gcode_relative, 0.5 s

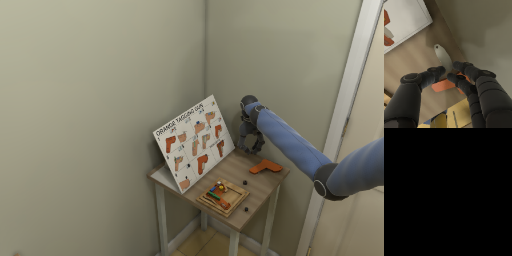R 562 -922 67, -11 -10 -99, -79 -60 15, 8, tips 0 -17 177, 15 19 179, -15 8 177. Base. Camera 372 378 1056, 30 -78 -56, -94 -35 -1

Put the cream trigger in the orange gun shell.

G91 G1 X12.0 Y106.8 Z5.6 A-0.2 B-0.2 C-4.9 S0.0
